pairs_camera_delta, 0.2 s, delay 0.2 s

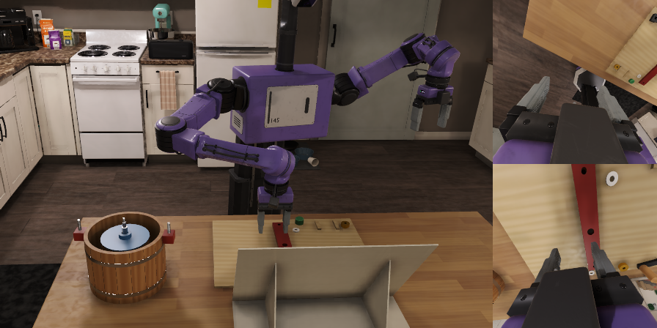R 77 183 1355, -4 91 42, 100 0 8, 61. L 561 -122 1448, -3 91 41, -93 13 -35, 94. Base. Camera 1695, 3 -91 -41

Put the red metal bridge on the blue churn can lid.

R: position x=+40 y=+14 z=+22 rotation rx=-0.3 ry=-0.4 rz=-0.8 | L: position x=-1 y=+0 z=+0 rotation rx=-0.1 ry=+0.0 rz=+0.0 | base forward=+0 left=+0 turn_left=+0.0
